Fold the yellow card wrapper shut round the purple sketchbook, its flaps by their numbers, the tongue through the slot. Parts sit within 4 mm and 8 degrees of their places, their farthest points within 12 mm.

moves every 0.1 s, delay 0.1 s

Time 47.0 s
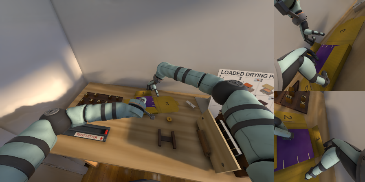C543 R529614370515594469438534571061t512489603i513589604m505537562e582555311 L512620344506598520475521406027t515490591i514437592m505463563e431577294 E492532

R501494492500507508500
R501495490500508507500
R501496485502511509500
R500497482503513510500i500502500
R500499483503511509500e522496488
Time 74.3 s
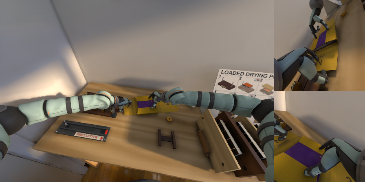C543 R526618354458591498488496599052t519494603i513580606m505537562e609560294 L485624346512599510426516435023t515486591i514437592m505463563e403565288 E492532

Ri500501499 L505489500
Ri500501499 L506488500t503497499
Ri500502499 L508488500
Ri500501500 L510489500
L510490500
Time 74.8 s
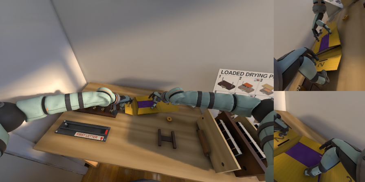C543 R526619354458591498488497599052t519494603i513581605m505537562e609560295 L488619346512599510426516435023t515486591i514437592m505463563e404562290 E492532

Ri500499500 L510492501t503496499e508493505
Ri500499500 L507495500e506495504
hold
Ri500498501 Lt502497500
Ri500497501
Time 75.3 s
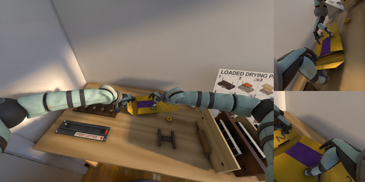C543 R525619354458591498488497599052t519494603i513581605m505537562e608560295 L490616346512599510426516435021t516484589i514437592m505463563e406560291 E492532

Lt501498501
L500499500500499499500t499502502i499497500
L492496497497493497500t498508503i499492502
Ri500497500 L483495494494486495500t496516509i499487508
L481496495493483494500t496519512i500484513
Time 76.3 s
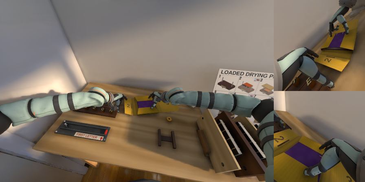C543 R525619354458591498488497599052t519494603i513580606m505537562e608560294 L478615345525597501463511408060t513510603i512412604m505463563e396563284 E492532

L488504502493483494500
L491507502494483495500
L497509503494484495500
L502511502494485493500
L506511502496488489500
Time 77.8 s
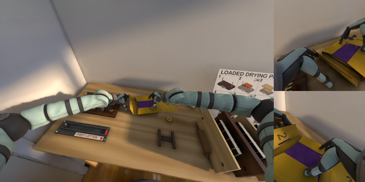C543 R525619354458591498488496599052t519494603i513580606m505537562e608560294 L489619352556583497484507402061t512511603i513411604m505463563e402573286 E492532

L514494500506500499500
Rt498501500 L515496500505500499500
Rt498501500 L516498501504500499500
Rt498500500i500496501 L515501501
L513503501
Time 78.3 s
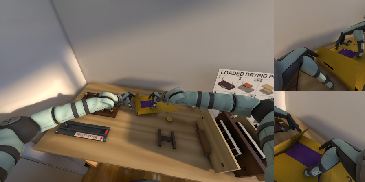C543 R525619354458591498488497599052t519494603i513580606m505537562e608560295 L497618353557582504485515402061t512511603i513411604m505463563e407578287 E492532

L509504501i501500500
Ri500497500 L506505500499500500500
L504506499498500501500
Rt497500499i500498500 L502505500498500501500
L500503500498501500500
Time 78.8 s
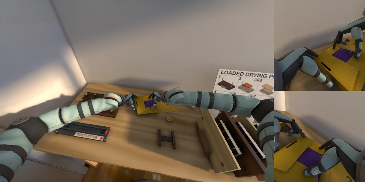C543 R525619354458591498489497599052t519494603i513580606m505537562e608560295 L500621354557582503485514402061t512511603i514411604m505463563e410580288 E492532

Rt497500500
hold
Rt498500501
Ri500497501 Li499501500
Rt498501500 Li498501500
Rt498500500i500496501
Rt498500499i500497500
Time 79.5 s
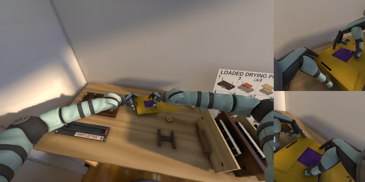C542 R525619354458591498489497599052t519494603i513580606m505537562e608561295 L500621354557582502484514402061t512511603i514411604m505463563e410579288 E492532

Rt498500500
hold
Li498500500
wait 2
Li498501500
Ri500496501 Li498502500
hold
Ri500495501
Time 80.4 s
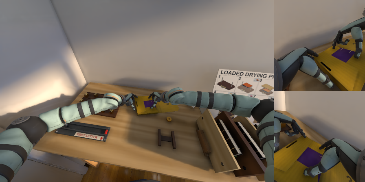C542 R525619354458591498489497599052t519494603i513580606m505537562e608561295 L500621354557582502484514402062t512511603i513410603m505463563e410579288 E492532

hold
Li497503501
Li497504501
hold
Rt498500500 Li498504501
hold
Li498505501
Rt499500500 L500502499
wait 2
Li498506502
hold
Li499508502
Li499509502
Li499510502
Li499511503
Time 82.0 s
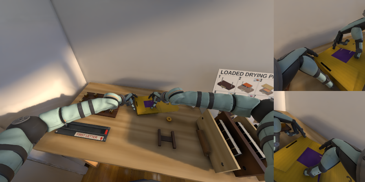C543 R525619354458591498489496599052t519493603i513580606m505537562e608561295 L500620354557582502484514402061t512511603i513411603m505463563e410579288 E492532

Li499512503
Li499513503
R498499498 Li499515503
R498493498
R499488499t497498501
R500485499t496497501i500508499
R500489499t495497500i500512498
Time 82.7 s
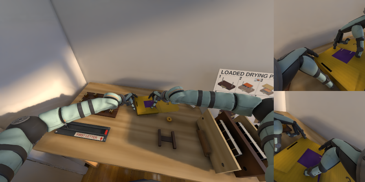C543 R525616354458591497488498599052t517492604i513576606m505537562e609558294 L500620354557582503484514402060t512511603i513413604m505463563e410579287 E492532

Ri500511497
R499498499
Rt499499500
hold
hold
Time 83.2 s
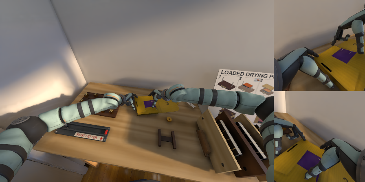C543 R525614354458591497488498599059t513489603i513585605m505537562e609557294 L500620354557582503484514402060t513511603i513413604m505463563e410579288 E492532

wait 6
R498499501501499499500t500504501i500498500
R497500504503499497500t500508501i499493497 L500502497
R496500505504499496500t500511497i499489491
R496500504504498496500t500511493i500491489 L500502498
R496500504504498496500t500509491i500492488
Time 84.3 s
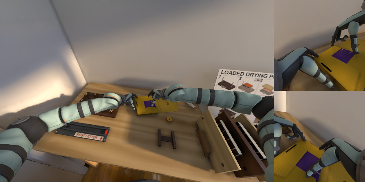C543 R524614355462593500486494599045t513498604i512574601m505537562e606558296 L500620353557582503484514402060t513511603i513413604m505463563e410579288 E492532

R495500505504498495500i500498494
R495501506504497495500t498496492i500497496
R495501506505497495500t497492490
R495501506505498495500t499500496i500497499
R495501505505498495500t500506504i501490498m500500498
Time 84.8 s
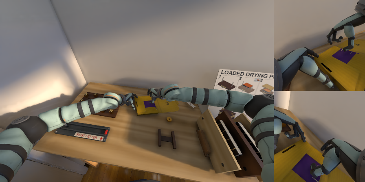C543 R522615359471595506481488597031t513509593i513569591m505537562e603560299 L500620354557582503484514402060t513511603i513414604m505463563e410579288 E492532

R496500504504498496500t500499500i500501500m500500501 Li498512502
R496500504503498496500t500504496i500497499m500500499
R496500504504498496500t500498495i499505501m500500501
R496501504504498497500t500499496
R497505502502499498500
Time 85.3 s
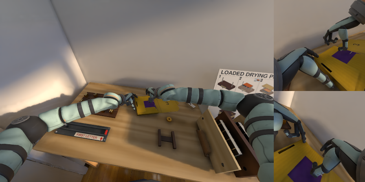C543 R520617362478597513476482595027t513512592i513566591m505537562e600561301 L500620354557582502484514402060t513511603i513414604m505463563e410579288 E492532

R499508500t500499499i500502500e496503503
R500508499
R500507500
R500504503
R499501507
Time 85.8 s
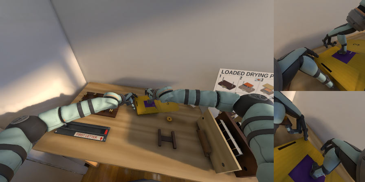C543 R520620363479597513475482595030t513510591i513569592m505537562e599563301 L500619353557582503484514402060t513511603i513414604m505463563e410579288 E492532

R498501510 Li499512502
R498501509t499499500
R499501506
Rt499500500
R500501499
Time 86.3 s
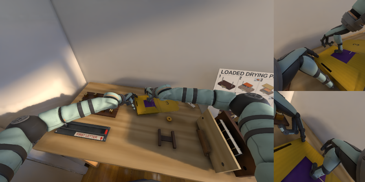C543 R519620367479597513475482595031t513509591i513569592m505537562e597563303 L500619354557582503484514402059t513511603i513414604m505463563e410579288 E492532

R501500497t499501500
R501496497
R500491497t499500500
R500487497
R500486498
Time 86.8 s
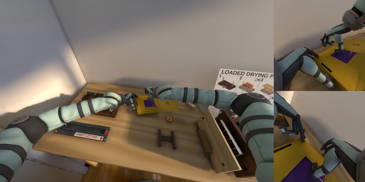C543 R519618366479597513475482595030t512510591i513569592m505537562e598561302 L500619353557582503484514402059t513511603i513415605m505463563e410579288 E492532

Rt501500500
R500496499
hold
hold
hold
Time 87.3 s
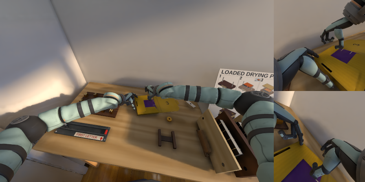C543 R519615365479597513475482595030t513510591i513569592m505537562e598560302 L500619353557582503484514402059t513511603i513415605m505463563e410579288 E492532

hold
R500499500
hold
R500499500
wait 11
R501499491501500500500
R502499482502500501500
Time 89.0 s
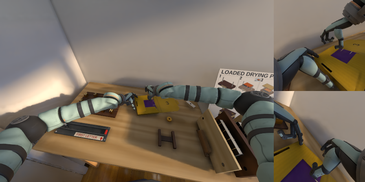C543 R520615364479597514475481595030t513510591i513569592m505537562e599560301 L500619353557582503484514402059t513511603i513415605m505463563e410579287 E492532

R503498475503500501500
R504499471504500501500
R504499470504500501500e513503489
R504499470504500502500
R504499470504500501500
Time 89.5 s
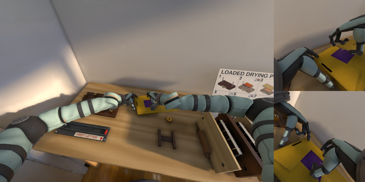C543 R522615350477595521476473593030t513510591i513569592m505537562e607563295 L500620354557582503484514402059t513511603i513415605m505463563e410579288 E492532

R504499470503500501500
R503499474503500501500
R503501480502500501500
R501507489
R500513496
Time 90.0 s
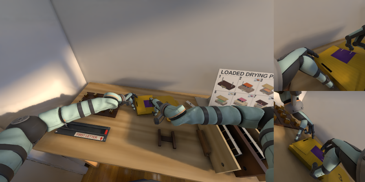C543 R523617338475593526476468592030t513510591i513569592m505537562e611566290 L500620354557582503484514402059t513511603i513415605m505463563e410579288 E492532

R500513499e497507501
R500510500e498504501
R499504502
R499500504 Li498511502
R499499506 L500504497
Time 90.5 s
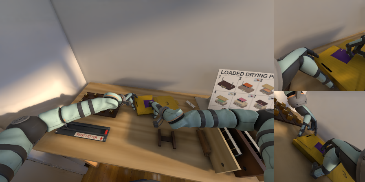C543 R523622339475594525476469592030t513510591i513569592m505537562e610569290 L500620354557582503484514402059t513511603i513415605m505463563e410579288 E492532

R499498506501500500500
R499498503
Rt499500500
R500499498
R500497497
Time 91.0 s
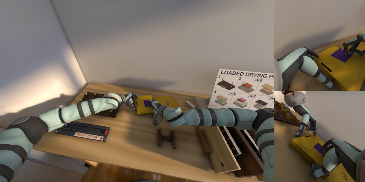C543 R523622341475593526476468592030t513510591i513569592m505537562e610569291 L500620354557582503484514402059t513511603i513415605m505463563e410579288 E492532

R500491497
R500485497
R500484497
R499486498
R499490499
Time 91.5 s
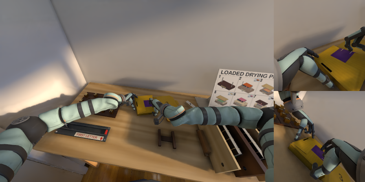C543 R523615339475593526476468592030t513510591i513569592m505537562e611565291 L500620354557582503484514402059t513511603i513415605m505463563e410579288 E492532

R500496500
hold
hold
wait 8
R508499502497504499500 L500504498
R517499505494509499500 L500505498
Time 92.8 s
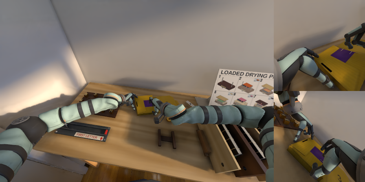C543 R524615340476594526477469592030t513510591i513569592m505537562e612564290 L500620354557582503484514402059t513511603i513415605m505463563e410579288 E492532

R523499507493512499500e504488498
R527500509492514498500e504487498
R528500509491515498500e503489498
R528499509491516498500e503490498
R528499509492516498500e502489499
